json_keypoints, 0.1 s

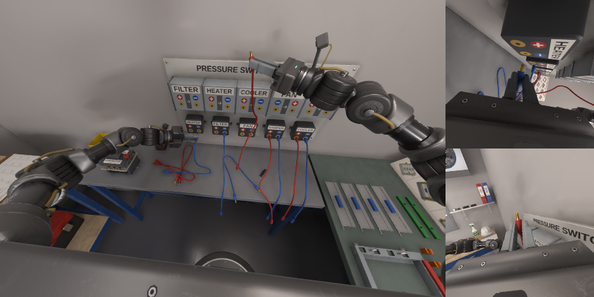R 589 -37 1378, 43 89 13, 90 -43 0, 12. L 646 198 1006, 43 -82 -38, 0 -42 91, 12. Base. Head 6 49. Camera 128 8 1533, 66 7 -75, 10 -100 0
{"right": {"points": [537.5, -144.4, 1362.6, 574.4, -30.1, 1378.1, 603.1, -43.8, 1378.0]}, "left": {"points": [594.0, 296.0, 1051.3, 646.1, 191.2, 1020.5, 646.2, 204.8, 991.2]}, "base": [0.0, 0.0, 0.000], "head": [0.099, 0.850]}

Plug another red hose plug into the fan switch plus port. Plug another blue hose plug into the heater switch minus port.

{"right": {"points": [537.4, -144.4, 1362.7, 579.7, -32.7, 1378.3, 597.7, -41.3, 1378.2]}, "left": {"points": [596.2, 295.3, 1051.8, 648.3, 192.9, 1015.5, 648.3, 201.5, 997.1]}}
